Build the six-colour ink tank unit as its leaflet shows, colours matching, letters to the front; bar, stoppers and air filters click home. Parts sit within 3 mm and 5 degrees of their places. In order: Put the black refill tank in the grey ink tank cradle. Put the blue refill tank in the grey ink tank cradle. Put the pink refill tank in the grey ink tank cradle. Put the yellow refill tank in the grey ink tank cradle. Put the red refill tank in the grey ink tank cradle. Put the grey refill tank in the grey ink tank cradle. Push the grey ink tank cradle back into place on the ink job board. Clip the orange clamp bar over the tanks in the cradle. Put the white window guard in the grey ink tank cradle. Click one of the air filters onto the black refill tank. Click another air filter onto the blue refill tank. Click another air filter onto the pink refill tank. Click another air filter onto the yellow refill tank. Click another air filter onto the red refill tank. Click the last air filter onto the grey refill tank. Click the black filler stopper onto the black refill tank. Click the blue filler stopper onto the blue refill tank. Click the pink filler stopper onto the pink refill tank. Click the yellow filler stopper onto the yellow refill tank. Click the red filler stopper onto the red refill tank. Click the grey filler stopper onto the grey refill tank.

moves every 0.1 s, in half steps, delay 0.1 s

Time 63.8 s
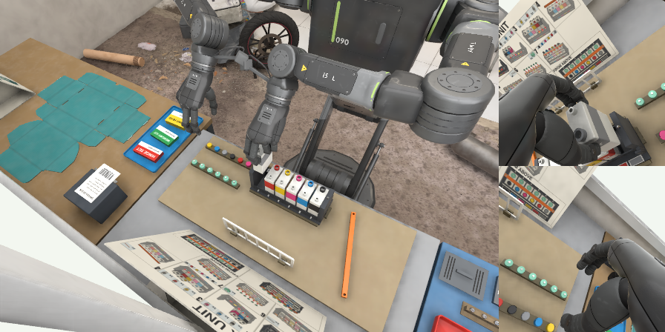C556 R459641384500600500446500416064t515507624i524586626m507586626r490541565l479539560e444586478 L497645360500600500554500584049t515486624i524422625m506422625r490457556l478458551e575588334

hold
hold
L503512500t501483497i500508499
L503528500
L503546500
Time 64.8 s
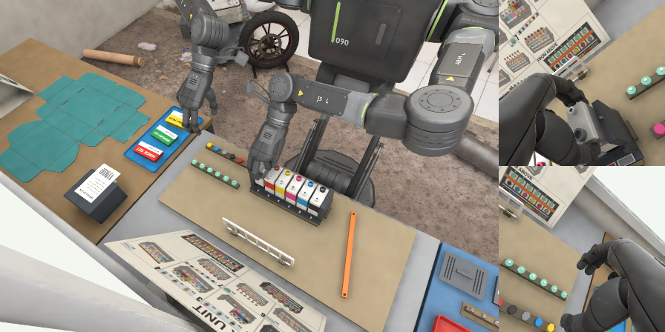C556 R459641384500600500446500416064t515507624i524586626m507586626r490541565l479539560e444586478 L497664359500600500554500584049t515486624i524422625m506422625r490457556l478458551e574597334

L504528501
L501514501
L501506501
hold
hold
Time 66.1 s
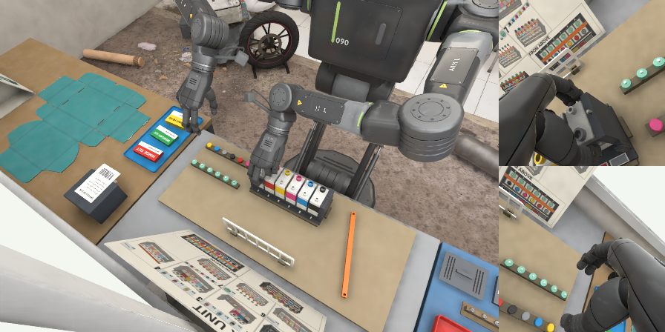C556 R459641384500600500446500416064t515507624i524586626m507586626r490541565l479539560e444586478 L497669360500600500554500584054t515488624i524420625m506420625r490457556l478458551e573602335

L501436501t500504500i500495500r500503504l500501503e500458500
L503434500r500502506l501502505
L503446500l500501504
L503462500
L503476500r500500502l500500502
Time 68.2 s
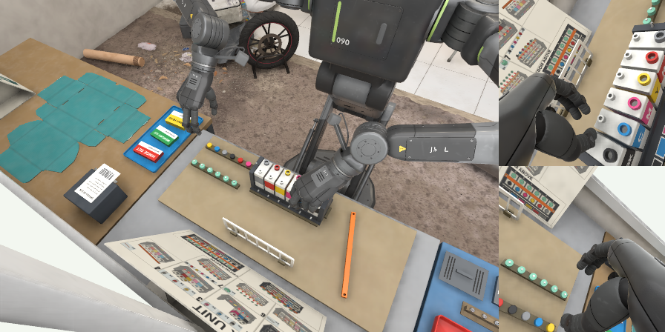C556 R459641384500600500446500416064t515507624i524586626m507586626r490541565l479539560e444586479 L526662331500600500596500527016t522464621i523434624m506433624r490460565l479461559e624592321

L573536423500540497500t486519505
L574548419499538496500t481525507
L574562419499542496500t479527507e545572508
L573568423499546496500t477524504e535584510
L550552446500538500500t491505500e517560508
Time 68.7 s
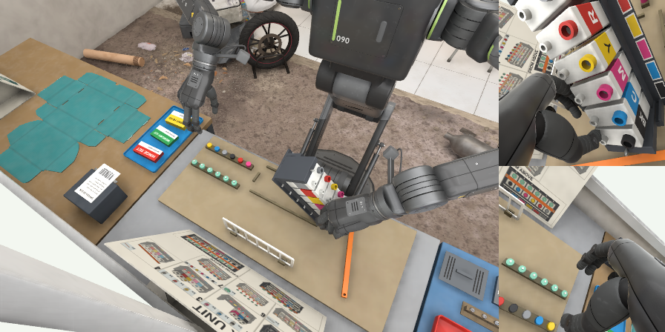C556 R460641384500600500446500416064t515507624i524586626m507587626r490541565l479539560e444586478 L543668314501600500600499490035t517479625i524430625m506430625r490460566l478461559e639596324

L528550474499524501500t502493499e497536503
L511548497499512501500t506489499
L506534503t506492500
L501516501t503496500
L500506500
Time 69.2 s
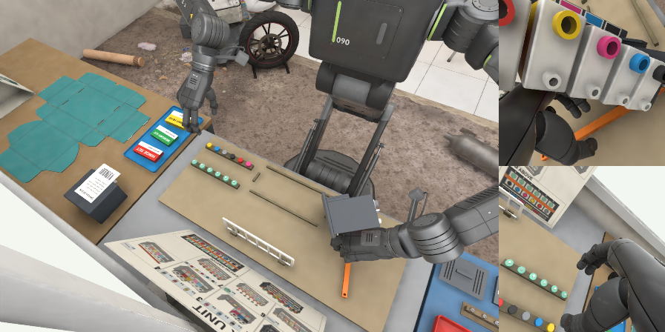C556 R459641384500600500446500416064t515507624i524586626m507587626r490541565l479539560e444586479 L551681306500600500596500471033t514478624i524430625m506430625r490460566l478461559e640607325

L500500500
hold
hold
hold
hold
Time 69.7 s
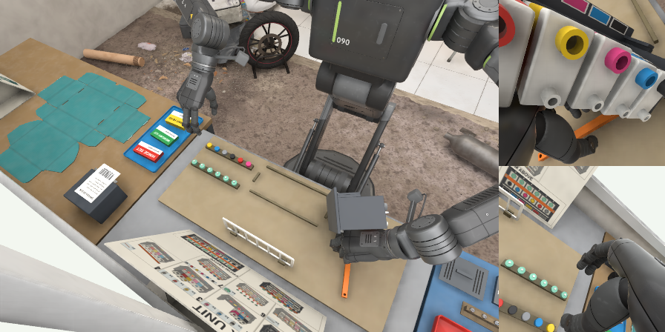C556 R459641384500600500446500416064t515507624i524586626m507587626r490541565l479539560e444586479 L551682306500600500596500471032t515477625i524430625m506430625r490460566l478461559e640608325

L499498501
hold
hold
Lt500499500m500501500
L500502503t500495500i500505500m500505500
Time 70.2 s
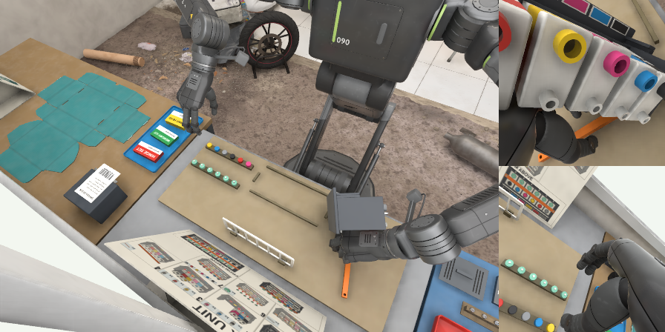C556 R459641384500600500446500416064t515507624i524586626m507587626r490541565l479539560e444586479 L550682306500600500596500471032t515477625i524430625m506430625r490460566l478461559e640608325

L501508504
L503512503t500495500i500505500m500505500
L501514501t500495500i500505500m500505500
L501512501t500495500i500505500m500505500
L501506501t500495500i500505500m500506500
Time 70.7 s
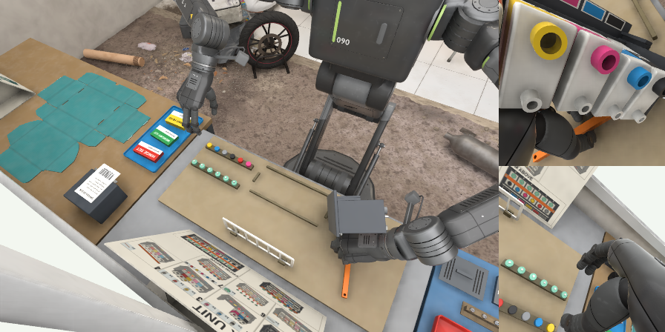C556 R459641384500600500446500416064t515507624i524586626m507587626r490541565l479539560e444586479 L550685306500600500596500471018t515470625i524437625m506437626r490460566l478461559e639609325

Lt500495500i500505500m500506500
Lt500494500i500505500m500506500
Lt500493499i500505500m500500499
Lt500496499i499502500m500502499
L501502501t500490496i499503498m500505497r500500499l501499499
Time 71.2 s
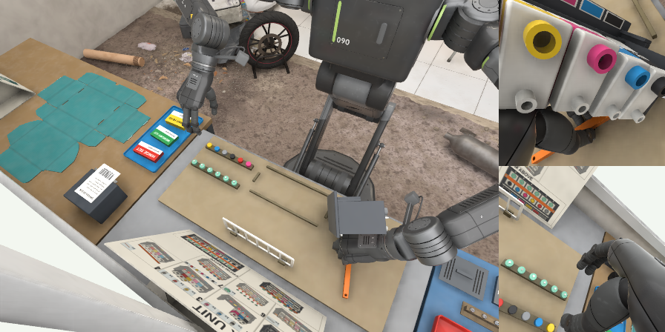C556 R459641384500600500446500416064t515507624i524586626m507587626r490541565l479539560e444586479 L551685306500600500596500471009t515467625i524442626m506442626r490460566l478461559e639609325

Lt501485495i498506497m500508497r500500497l501499497
Lt501484494i499507497
Lr500500497l501500497
Lm499507497r500500497
Lt501485495l500500498
Lr500500497l500500498
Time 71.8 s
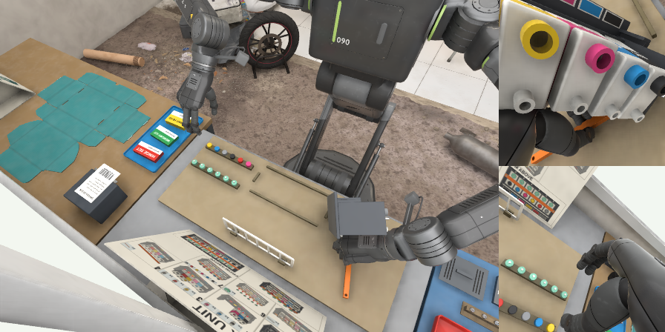C556 R459641384500600500446500416064t515507624i524586626m507587626r490541565l479539560e444586479 L551685306500600500596500471007t515465624i524443625m506443625r490460562l479461555e639609325

L500496503
L500476503r500499497l500499498
L500448503
L500412500e517458500
L500390503r500499498l500499499e517448500
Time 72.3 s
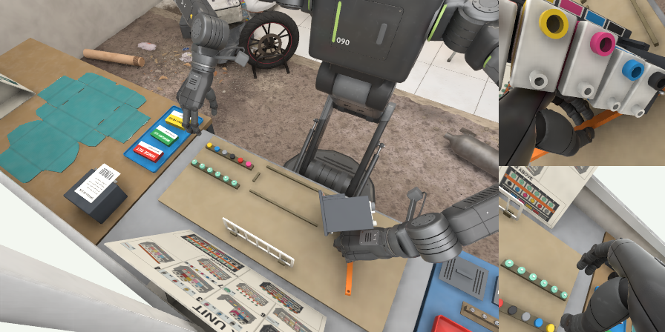C556 R459641384500600500446500416064t515507624i524586626m507587626r490541565l479539560e444586479 L550679306500600500596500471007t515465624i524443625m506443625r490459558l479460552e640607325

L496378507500494500500e514442500
L487386518501484499500i499502499m500509496l500499499e514442503
L472424534501468499500t499489496r499499499e504446501
L459468550501456499500e490452499
L454490558500450500500
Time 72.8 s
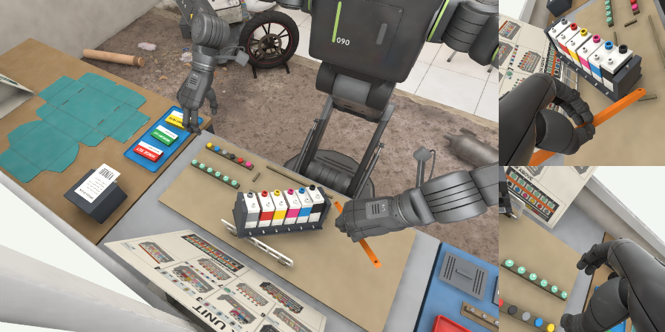C556 R460641384500600500446500416064t515507624i524586626m507587626r490541565l479539560e444586479 L546654311500600500599500487002t518462623i523446624m506443626r490458556l478458551e644593325

L452492560500450500500t496490496r500499500
L454496558500450500500e460490489
Re500496500 L454498558500450500500e452516486
L447498565501442501500e431532485
L438496571500434503500i500500501m499511495e402530485
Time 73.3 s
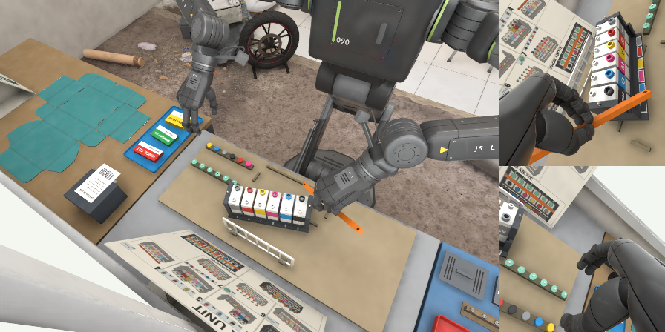C556 R459641384500600500446500416064t515507624i524586626m507587626r490541565l479539560e444586479 L534653327501600500595499531002t517462623i523447623m506442626r490457556l478458551e635588323

L431496578499426501500e366520491
L431498581499426501500e343510506
L441510571499436501500t496490497
L457524553499452501500
L479532530500472500500
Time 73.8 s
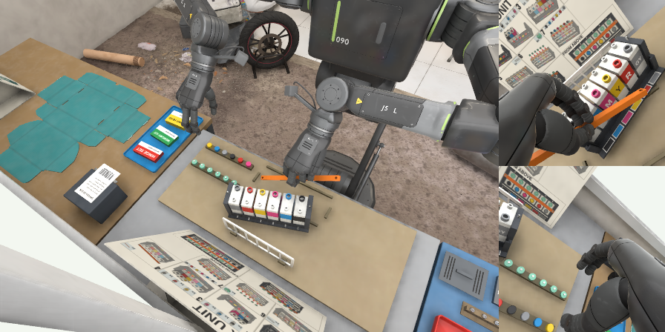C556 R459641384500600500446500416064t515507624i524586626m507587626r490541565l479539560e444586479 L517654346500600500561500580002t517462624i523447625m505443626r490457556l478458551e602593323

L496526510t495492497i501499500m501510495
L504516501t494493497m501509495
Lt495494497i501498500
Lm499508495
Lt498495499i499500500m499505498
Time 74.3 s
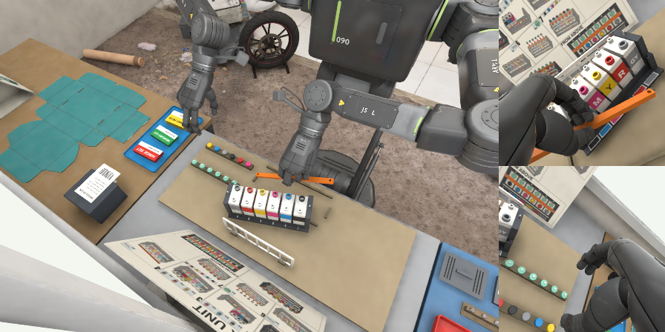C556 R459641384500600500446500416064t515507624i524586626m507587626r490541565l479539560e444586478 L515659348500600500554500584005t515465624i524446624m507444625r490457556l478458551e594597325

Lm499504498
L503488500r500500501l501500501
L503476500t499493498l501501501
L501474501503500506500
L497482503507500513500
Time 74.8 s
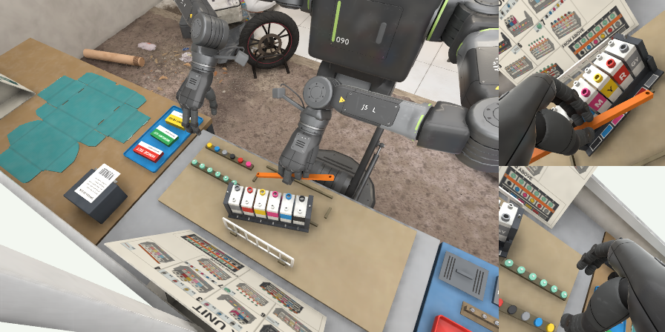C556 R459641384500600500446500416064t515507624i524586626m507587626r490541565l479539560e444586479 L515657348500600500554500584006t515465625i523446625m506443625r490457557l479458552e594596325

L496496504510500515500e520506494
L497506506510502515500t499494498
L499508504509502511500t499493498m500506498
L500506503504500507500m500505498
Lt499492497i500501499m500506497
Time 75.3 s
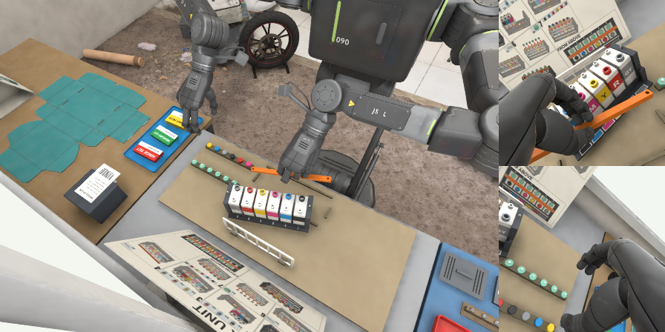C556 R459641384500600500446500416064t515507624i524586626m507587626r490541565l479539560e444586479 L513657349488599508555500584005t515465624i523445625m506443625r490457557l479459552e599598323

Lt499494498m500505498
Li501500500
Lt499493498
Lt499494498l500499500
hold
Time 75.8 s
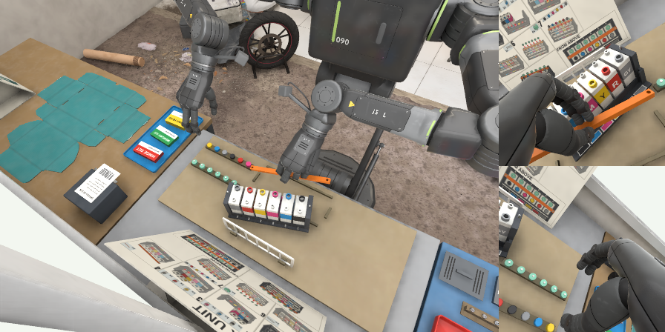C556 R459641384500600500446500416064t515507624i524586626m507587626r490541565l479539560e444586479 L513657350487599508555501584005t515465624i524446624m506443625r490457557l479459552e599599323

hold
L504498499i499500500l500501500
hold
hold
hold
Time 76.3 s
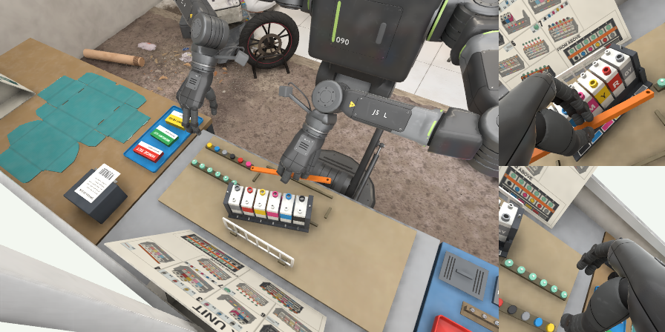C556 R459641384500600500446500416064t515507624i524586626m507587626r490541565l479539560e444586479 L513657349487599508555501584005t515465624i523445624m506443625r490457557l478459552e599599323

L511498500500504503500
L520496500501506507500t499492498i500501500m500506498l501499500
L531494497503510508500t499491497i500502499m499507497r500500499
L541494495503514511500l500499499
L555498487503518514500t499493498i500501500
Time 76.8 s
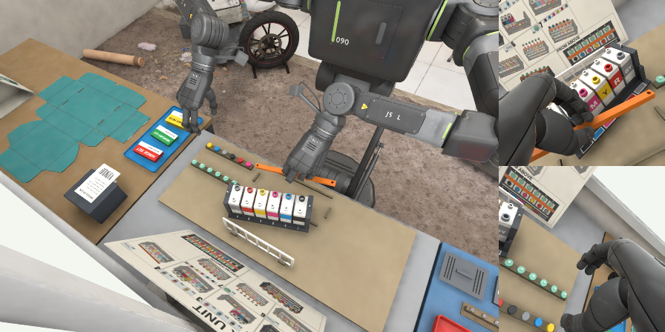C556 R459641384500600500446500416064t515507624i524586626m507587626r490541565l479539560e444586479 L517656349483598509559502581005t515464624i523446624m506443626r490457557l479458552e605600322

L568504477503520517500t499492498i500501500m500507497e619506499
L579510463502522516500t499491498i500502500
L584514451500522517500t499490497i500502499
L587518446500522517500t499489496i499503499m500508496
L587518446500522517500t500487496m500509496
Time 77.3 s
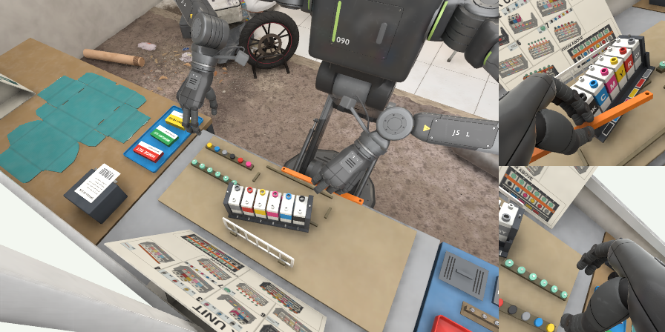C556 R459641384500600500446500416064t515507624i524586626m507587626r490541565l479539560e444586479 L536659340472595515572511568004t515464624i523447624m506443626r490457556l478458551e637602323

L583518444502522516500
L577520447503520514500t499487496e587474546
L555516459502514513500
L534510471500510508500i500502499m499510495
L520510480500508503500
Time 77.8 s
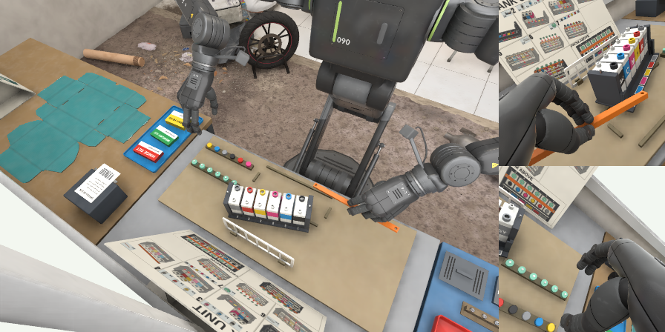C556 R460641384500600500446500416064t515507624i524586626m507587626r490541565l479539560e444586479 L554664328463590521581520556002t517463624i522448624m507443626r490457556l478458551e664599335

L517510480501508501500t497493497i500499500m499508496r500499499
L515510479500508503500
Re500502500 L513508476499506504500e473442485
L514508477499506504500e467438485
L511508480500508503500e477464489
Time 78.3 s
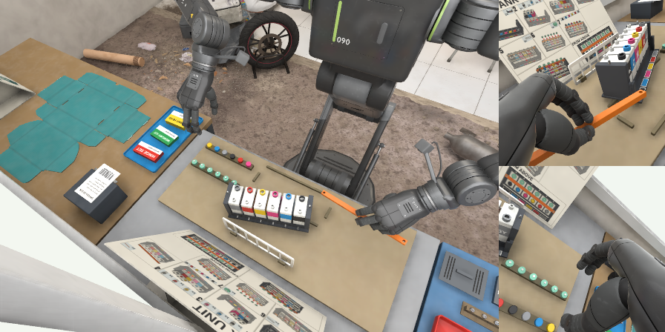C556 R460641384500600500446500416064t515507624i524586626m507587626r490541565l479539560e444586479 L558666322461589523583523550003t516463624i523447624m506443625r490457556l478458551e663591334

L511518486503508500500e487498493
L510518484503508497500e486506492
L508518483501508499500e490506493
L504514482500508500500
L503514483500506500500
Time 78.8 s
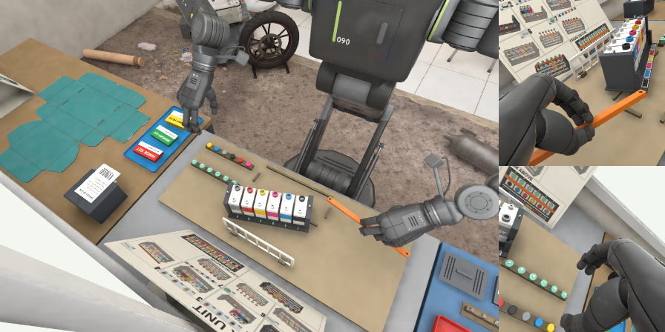C556 R460641384500600500446500416064t515507624i524586626m507587626r490541565l479539560e444586479 L560671317463589527587523544003t516463624i523447624m506443625r490457556l478458551e659587332

L503516480500506500500t496492498
Re500498500 L503528472499510501500e486528489
L503538466499512501500e483542489
L503540475500508500500e484544490
L501532487500504500500t497490496i500501500m500508496e493536496
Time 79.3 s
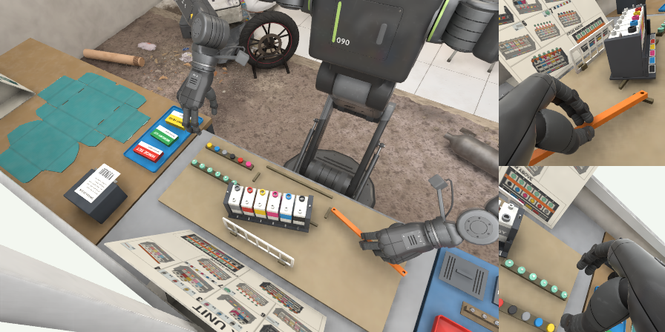C556 R460641384500600500446500416064t515507624i524586626m507587626r490541565l479539560e444586479 L561678311465589530590523537003t515464625i523447624m506443625r490457556l478458551e655592329

L500520497t497488496m500509496
L500510500t497492497i501500500m500507497
hold
L501500501
Lt498492497
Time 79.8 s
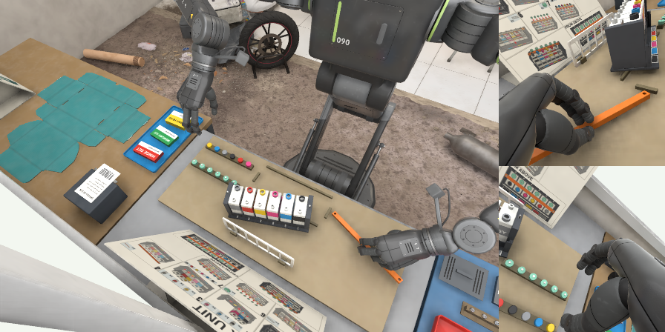C556 R460641384500600500446500416064t515507624i524586626m507587626r490541565l479539560e444586479 L561682310465589530590523536003t515464624i523448624m506443626r490457556l478458551e653598329

Lt498495499i500498501m500505498
Lr500501501l501500501
Ll501501501
L499498501t499494498r500501502
hold
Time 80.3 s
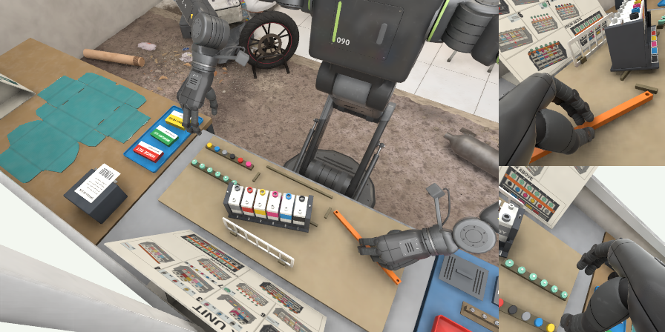C556 R460641384500600500446500416064t515507624i524586626m507587626r490541565l479539560e444586479 L561682310465589530590523536005t515465625i523446625m507443626r490457557l478459552e653598329

hold
hold
hold
L500502500
L500504500
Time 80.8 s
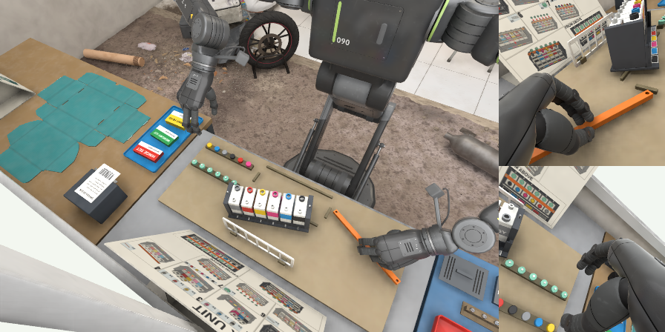C556 R460641384500600500446500416064t515507624i524586626m507587626r490541565l479539560e444586479 L561683310465589530590523536005t515465625i523446625m507443626r490458558l479459552e653598329

L501506501
L501506501
L501504501
L500502500
hold
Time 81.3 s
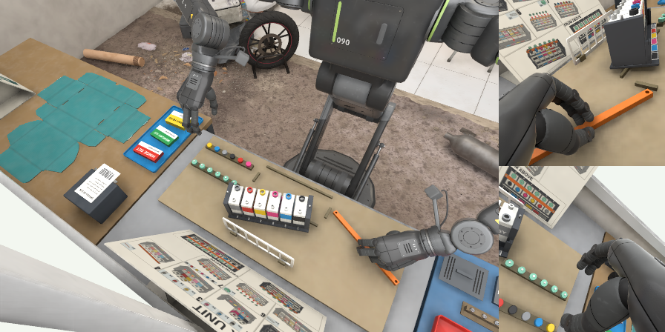C556 R460641384500600500446500416064t515507624i524586626m507587626r490541565l479539560e444586479 L561684310465589530590523536005t515465625i523446625m507443626r490458558l479459552e653599329

hold
R501500499t500499500i500501500 Lt500494498l500500501
R503502491500498497500t500494500i500506500m500506500 Lt500497499m500502499
R507504482499494496500t500493500i500507500m500507500 Lt500501500m500499500l500500499
R510506467496492493500 Li500499500l500500499
R514510455496490490500 L500496503t499502500i500498500m500498500
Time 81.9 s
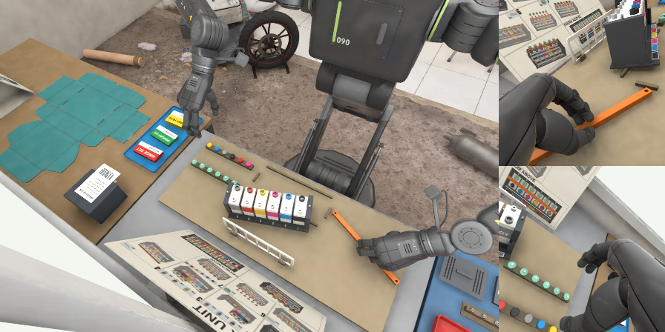C556 R460642382501600500447501415074t515503625i524591626m507591626r490541565l479539560e444586477 L561684310465589530590523536006t516465625i523446625m507442626r490458558l478459552e653599329

R515512448497488489500 L501492501t499502500i500497500m500498500
R518514445496488487500 L501484501t500503500i500496500m500497500
R518512445496488487500 L500474503499490499500t500508500i500490501m500492500r500500502l501501503
R517514443496488487500 L499464504496480499500t500512500i500485501m500487500
R517514446496488487500e501498450 L493454510494468497500t500516500i500482501m500484500r500503504l500501503
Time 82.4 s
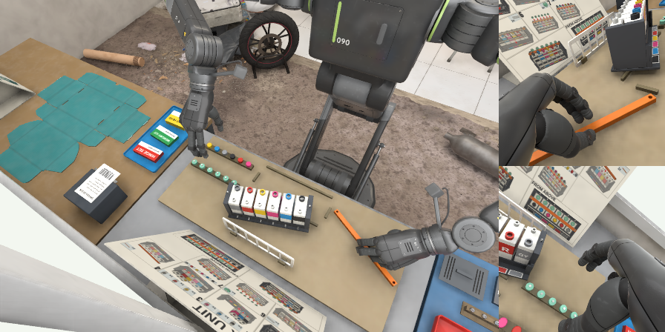C556 R465646368512599497456503410078t515500625i524593626m507593626r490541565l479539560e443586466 L561682310465589529589523538016t515470625i523440625m507437626r490458558l478460552e654597329

R518514445496488487500 L489448517493456496500t500517500i500482500m499483500r500502504l501502503
R517512446496488487500 L483446520490450496500t500518500i500482500m499483500
R518514445497488486500 L480450523490448493500t500516499i500484499m500485499r500500502l501501502
R515514445498488487500 L478450523491448492500r500500502e490508496
R517516443498488487500 L470450524494448489500t500505500r500500502l500500501e466506480
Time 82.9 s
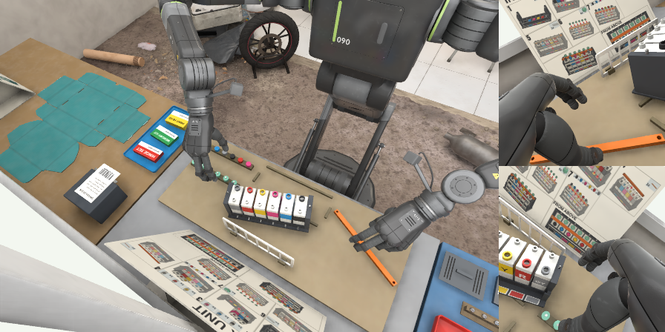C556 R469650353524597497467505406078t515500624i524593626m507593626r490541565l479539560e443587452 L557669313461592508569524568069t515495625i523411626m506411626r490460563l479462557e660592333

R515522448497490489500 L448458530506452486500i500499500
R512530456497492489500 L420462536517458486500r500500501l500499501
R507534473 L400468542524464487500
R501534490499498499500e504512484 L394476542528468488500l500499501e350466470
R500524500 L407484540528474491500e370476484
